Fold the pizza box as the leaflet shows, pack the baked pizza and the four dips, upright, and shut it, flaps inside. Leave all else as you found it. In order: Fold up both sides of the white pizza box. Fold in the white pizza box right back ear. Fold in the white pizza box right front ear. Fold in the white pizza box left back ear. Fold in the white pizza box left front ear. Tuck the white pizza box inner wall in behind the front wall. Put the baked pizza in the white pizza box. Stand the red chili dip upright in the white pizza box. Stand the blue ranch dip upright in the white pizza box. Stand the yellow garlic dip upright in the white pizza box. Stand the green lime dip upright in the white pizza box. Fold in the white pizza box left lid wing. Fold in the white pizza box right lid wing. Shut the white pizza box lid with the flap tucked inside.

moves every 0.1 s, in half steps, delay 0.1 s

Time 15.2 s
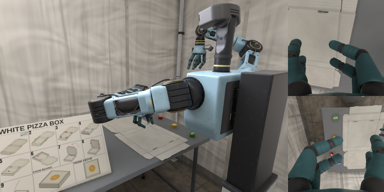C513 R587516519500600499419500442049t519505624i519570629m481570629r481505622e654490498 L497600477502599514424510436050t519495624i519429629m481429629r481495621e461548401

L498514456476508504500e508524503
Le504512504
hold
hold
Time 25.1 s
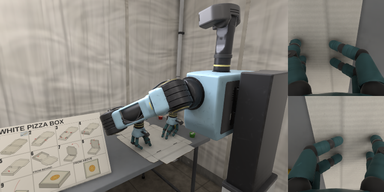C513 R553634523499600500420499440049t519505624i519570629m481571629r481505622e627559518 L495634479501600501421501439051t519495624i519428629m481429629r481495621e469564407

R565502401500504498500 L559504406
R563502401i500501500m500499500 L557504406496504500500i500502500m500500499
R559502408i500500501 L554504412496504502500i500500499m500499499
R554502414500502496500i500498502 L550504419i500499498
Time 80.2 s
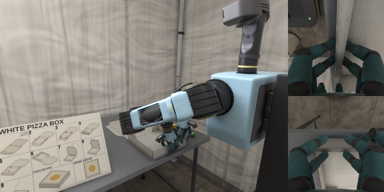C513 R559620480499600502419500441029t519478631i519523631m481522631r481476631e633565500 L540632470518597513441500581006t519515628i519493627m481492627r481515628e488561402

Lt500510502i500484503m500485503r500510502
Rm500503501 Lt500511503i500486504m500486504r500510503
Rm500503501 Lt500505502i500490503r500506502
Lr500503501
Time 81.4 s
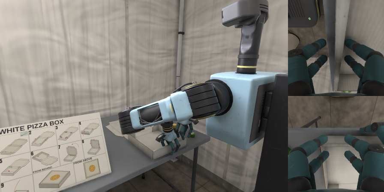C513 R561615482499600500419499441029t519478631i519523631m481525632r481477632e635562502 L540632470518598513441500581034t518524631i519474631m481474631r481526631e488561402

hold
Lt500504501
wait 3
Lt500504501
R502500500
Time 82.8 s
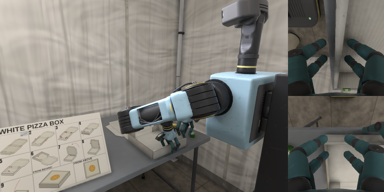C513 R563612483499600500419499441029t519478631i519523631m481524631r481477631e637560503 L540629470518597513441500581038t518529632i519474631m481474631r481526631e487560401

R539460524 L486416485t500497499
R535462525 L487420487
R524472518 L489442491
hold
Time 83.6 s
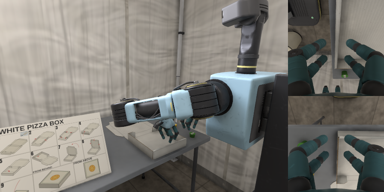C513 R571604489500600500419499441029t519478631i519523631m481524631r481477631e646555504 L536611468518597513441500581036t518526631i519474631m481474631r481526631e482551398

R487500491496510502500t500488500i500511500m500511500r500488500 L485488491497484494500t500512500i500488500m500488500r500512500
R464502483491528509500t500476500i500523500m500523500r500476500 L454468480492452483500t500524500i500476500m500476500r500524500
R441502474487546515500t500466500i500534500m500534500r500466500 L427450469487424473500t500534500i500465500m500465500r500535500
R428502467484554520500t500468500i500534500m500535499r500465499 L410442461483408468500t500530500i500468500m500468500r500532500
R424502463482558520500i500525500 L406438459481404466500t500519499m500478499r500522499
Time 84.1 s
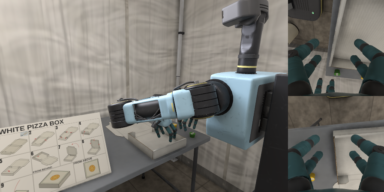C513 R566604487496600496412494452068t519457632i519541632m481541632r481459632e643557504 L531607466522596514426507567075t518547632i519456632m481456632r481544632e479550392

R424504465480558520500t500488499 L406438459478402464500e477468406
R424504465478560520500i500506499 L406436459474402464500
R424504465476558518500 L404436461472404463500
R424502465474558517500r500499500 L404436461470406461500
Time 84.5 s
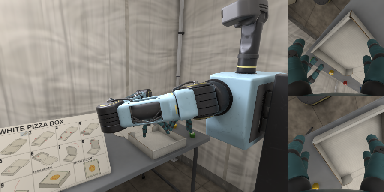C513 R553605481483598489403481484112t519434631i519565632m481565631r481435631e637562502 L515597459532593518406529517112t518566631i519434631m481434631r481566631e475546376

R424504465472556517500 L404436461468406459500
R424504465470556517500 L406436459466408459500
R424504465467556515500 L406436459464410457500
R424504465465556513500 L408436461462412458500
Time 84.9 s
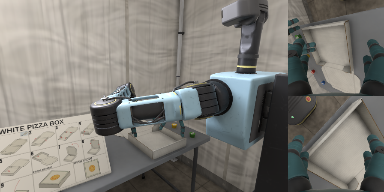C513 R540605476470594482406473520112t519434631i519566631m481566631r481434631e631567499 L500587453542588523421547461112t518566631i519434631m481434631r481566631e474541364

R424504467465554513500 L408436461459412456500
R424504467463552512500 L408436461455414456500
R426504467461552512500 L408436461453416454500
R426504467459550510500 L408438461451418453500e498478500
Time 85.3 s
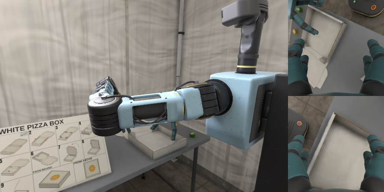C513 R527606470457587475419475552112t519434631i519566631m481566631r481434631e625573494 L484576446550582527465548419112t518566631i519434631m481434631r481566631e475538358

R426504467457550508500 L408438461451420453500e495480513
R424504467457548508500 L408438461449422453500
R424504465455548508500e464526459 L410438461447422451500
R439502470463540508500 L427448469456436460500
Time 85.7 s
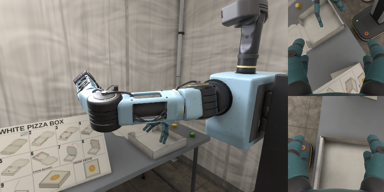C513 R514607465446578469438488578112t519434631i519566631m481566631r481434631e619578487 L468566440559575530518524405112t518566631i519434631m481434631r481566631e474535358

R464500481 L458466480471460475500
R485498491
R498498498496504502500 L500494498
hold
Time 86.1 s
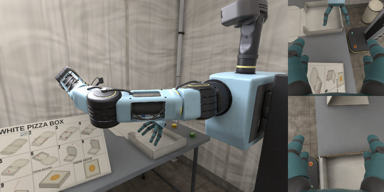C513 R505607461439572467453500588112t519434631i519566631m481566631r481434631e615581483 L458559436563570533546500411112t518566631i519434631m481434631r481566631e474533361

hold
hold
B501503498
B504509495
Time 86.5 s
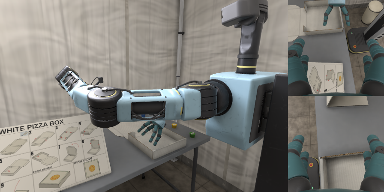C513 R505607461438571467453501588112t519434631i519566631m481566631r481434631e615581483 L458559436563570533547500412112t518566631i519434631m481434631r481566631e474533361

B506515492
B509522488
B512528485
R500500498 B514533482
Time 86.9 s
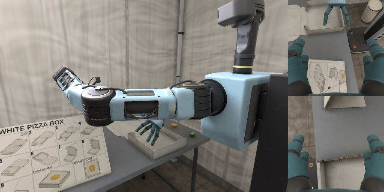C513 R501607462437571468455500589112t519434631i519566631m481566631r481434631e611581481 L454559438564571531545500410112t518566631i519434631m481434631r481566631e467533363

B516538479
B518543476
B521548473
B523552471
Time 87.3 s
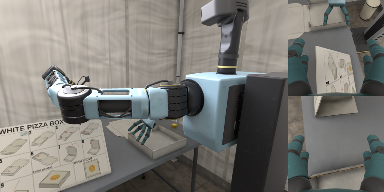C513 R488607464435571472461500592112t519434631i519566631m481566631r481434631e599581476 L439559443565570527539500408112t518566631i519434631m481434631r481566631e448533367

B524555469
B525558468
B526560467
B527562466
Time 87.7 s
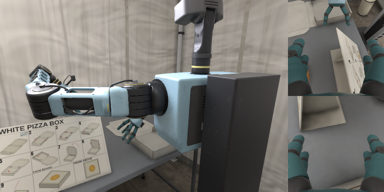C513 R470607469433571478469501595112t519434631i519566631m481566631r481434631e582581471 L419559453568570521530500405112t518566631i519434631m481434631r481566631e422533376

B528562465
B528563465
B527562465
B527561466
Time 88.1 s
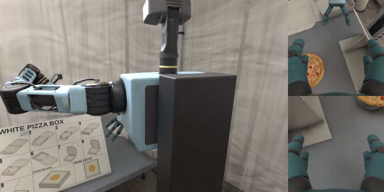C513 R450607476431571485479500598112t519434631i519566631m481566631r481434631e561581467 L398559465570570514520500402112t518566631i519434631m481434631r481566631e392533389

B526560467
B525558468
B524555469
B523551471
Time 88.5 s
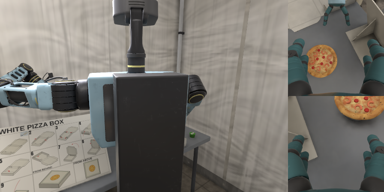C513 R432607485430571492489500599112t519434631i519566631m481566631r481434631e542581465 L379559480571570507510500401112t518566631i519434631m481434631r481566631e365533404

B521548474
B518543476
B516538479
B514533482
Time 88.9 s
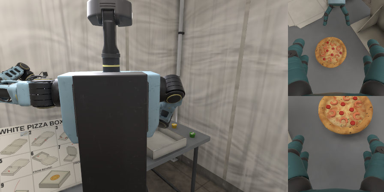C513 R417607494430571498497501600112t519434631i519566631m481566631r481434631e526581465 L364559493571570501502500400112t518566631i519434631m481434631r481566631e345533419

B511527485
B508521488
B506515492
B504509495
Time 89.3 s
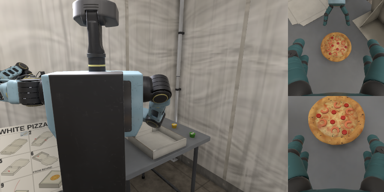C513 R410607500430571501502501600112t519434631i519566631m481566631r481434631e517581465 L356559501571570498498500400112t518566631i519434631m481434631r481566631e334533428

hold
hold
hold
hold
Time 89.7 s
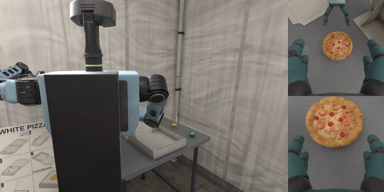C513 R408607501430571502503501600112t519434631i519566631m481566631r481434631e515581465 L355559502571570497497500400112t518566631i519434631m481434631r481566631e332533429

hold
hold
hold
hold
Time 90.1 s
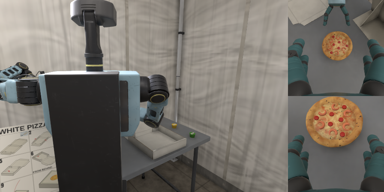C513 R408607501430571502503500600112t519434631i519566631m481566631r481434631e515581465 L355559502571570497497500400112t518566631i519434631m481434631r481566631e332533430

L501544492
L499590486500498502500
L499628486
L499638488
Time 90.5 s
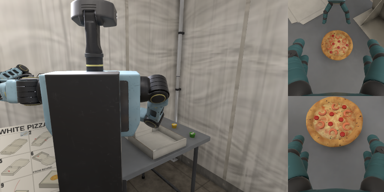C513 R409607501430571502503500600112t519434631i519566631m481566631r481434631e515581465 L355565502571570498497500400112t518566631i519434631m481434631r481566631e331535428

L499642492
L502644496
L502644498e514538515
L502636498e516538523
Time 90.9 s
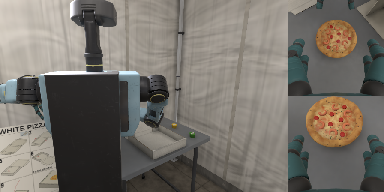C513 R408607501430571502503500600112t519434631i519566631m481566631r481434631e515581465 L355588501571570498497499400112t518566631i519434631m481434631r481566631e331541427

L502598496
hold
hold
hold
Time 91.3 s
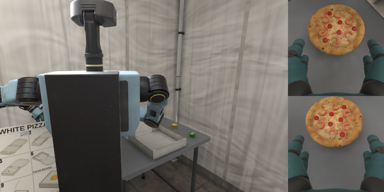C513 R408607501430571502503500600112t519434631i519566631m481566631r481434631e515581465 L355606501571570498497499400112t518566631i519434631m481434631r481566631e333546430

hold
hold
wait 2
L506496499
hold
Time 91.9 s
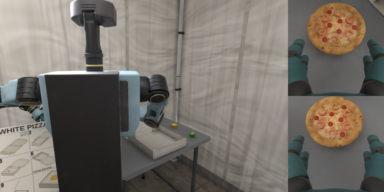C513 R408607501430571502503501600112t519434631i519566631m481566631r481434631e515581465 L355607500571571498498500400112t518566631i519434631m481434631r481566631e333546430

hold
hold
hold
R490528497 L510530499
R478558496 L516560498
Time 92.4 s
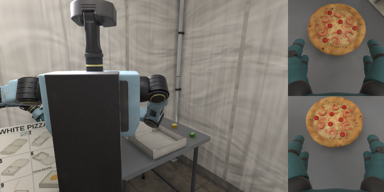C513 R408607501430571502503500600112t519434631i519566631m481566631r481434631e515581465 L355606501571571498498500400112t518566631i519434631m481434631r481566631e333546430

R467578495 L522582498502500500500
R463576496502498502500 L526580499
R457556494 L538560498
R451532497 L550534497
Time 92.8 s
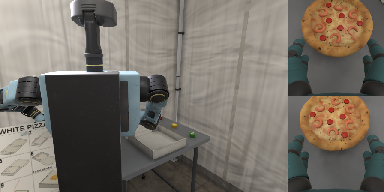C513 R404618500430571501502501600112t519434631i519566631m481566631r481434631e510583463 L358618501571570498497500400112t518566631i519434631m481434631r481566631e336551432

R453508497 L550508495500498502500
R460488498 L544488496
R476470498 L528470497
R488454499 L516454498
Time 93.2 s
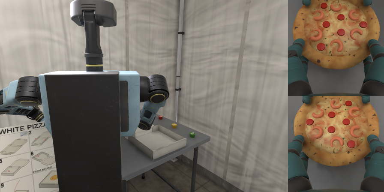C513 R396621500429571501502500600112t519434631i519566631m481567631r481434631e502582463 L365621501571571499498500400112t519567631i519434631m481434631r481566631e336552431

R494444497m500497501 L512446499
R496442496m500496502r500503501 L512444499t500499501e491476495
R496458496m500495503r500504502 L510458497m500502501r500498501
Rm500494503
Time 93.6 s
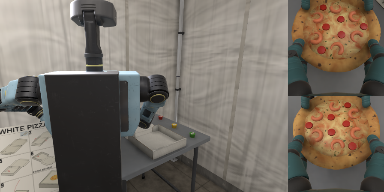C513 R395614500430571502502500600112t519434631i519566631m481570629r481431630e502581464 L366614501570571499499500400112t519567631i519434631m481433631r481567631e334549429

Rm500492503r500505502
Rm500492503 Lm500503501
R498494496m500491503
Rr500506502 Lm500504501
Rm500491503 Lr500497501
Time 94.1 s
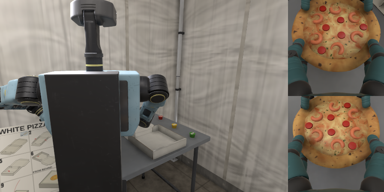C513 R395611500430571502502500600112t519434631i519566631m481569630r481432630e502580465 L366611500570571499499500400112t519567631i519434631m481433631r481567631e333547428

Rm500491503
R498478496m500491504r500506503 L508480499t500498500
R498446496m500491504 L508446499m500504502
R498414496m500490504r500507503 L508416499
R498398496e493466529 L510398497
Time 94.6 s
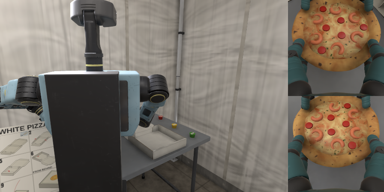C513 R395609500430571502502500600112t519434631i519566631m481568631r481433631e502579466 L366609501570571499499500400112t519566631i519434631m481433630r481567631e333547428

R498410496 L508410497r500496502
R498442496 L508440497m500505502
R498470496m500490503r500507502 Lt499499501
L508488499
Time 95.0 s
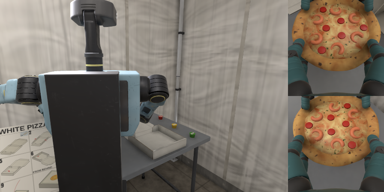C513 R395595500430571502503499600112t519434631i519566631m481567631r481433631e502575469 L366595500570572499499500400112t519566631i519434631m481433631r481567631e331542425

Rm500490503
hold
hold
Lr500496501 B500500499
Lt500499500 B500499496
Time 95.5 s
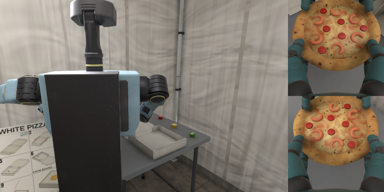C513 R395594500430571502502499600112t519434631i519566631m481566631r481433631e501575470 L366594500570571499499500400112t518566631i519434631m481434631r481567631e331542425

Rr500508502 Lt500500499r500495501 B500499493
B500498491
B501498489
Lt500500501 B501498487
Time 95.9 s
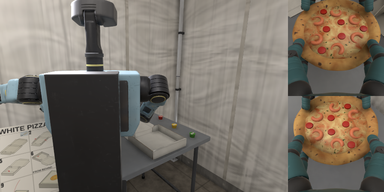C513 R397594501430571503504499600112t519434631i519566631m481566631r481434631e503575469 L369594502570571498497500400112t518566631i519434631m481434631r481566631e332542427

Rr500507503 B501497485
Lt500500501r500497502 B500497484
B500497484
B500497483
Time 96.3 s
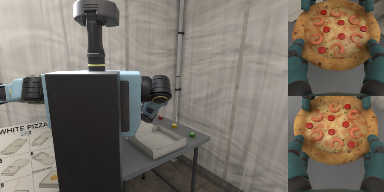C513 R403594504430571506508499600112t519434631i519566631m481565631r481434631e508575467 L375594506570571495493500400112t518566631i519434631m481434631r481566631e335542433

Rm500492503 B501497483
Rr500506502 Lm500504501 B501497484
Rm500493503 B501497485
B500497486
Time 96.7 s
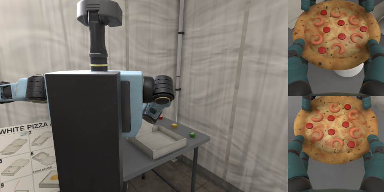C513 R409594507430571510513499599112t519434631i519566631m481565632r481435631e512575465 L382594510570571491488500401112t518566631i519434631m481435631r481566631e338542439

Lt501500499 B500498488
Rm500494502r500505502 Lm500503501 B500498490
Lr500496501 B501499493
B500499495
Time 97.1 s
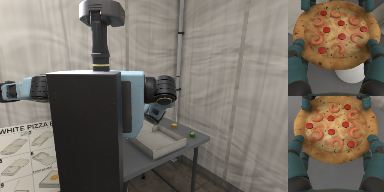C513 R415594509430571512517499599112t519434631i519566631m481565632r481435631e516575463 L387594513569571489484500401112t519566631i519434631m481435631r481566631e341542444

Lt499500500
Rm500495501 Lm500502501 B500500498
Rm500496501r500504501 B501499495
B501498491
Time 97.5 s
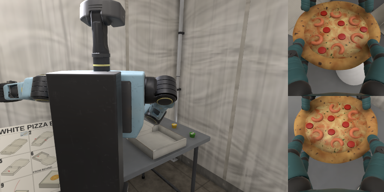C513 R416594509431571513518499598112t519434631i519566631m481564632r481435632e517575463 L389594514569571488483500401112t519566631i519434631m481435631r481566631e342542445

B500498488
Rm500497501r500503501 Lr500497501 B500498486
B501497485
Rr500502501 B501497485
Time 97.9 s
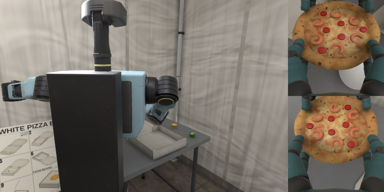C513 R421594511431571515521500598112t519434631i519566631m481565632r481435631e520575461 L394594517569571486479500402112t518566631i519434631m481434631r481565631e344542449

Rm500497501 Lr500498501 B500497487
B500498490
Rm500498501r500502501 B500499493
hold
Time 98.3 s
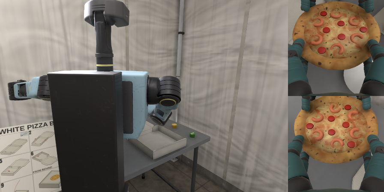C513 R427594513432571518525500597112t519434631i519566631m481565632r481435632e524575459 L400594519568571483476500403112t518566631i519434631m481434631r481566631e348542454

Lr500498501
Rr500501501
Rr500501500
Rm500498500
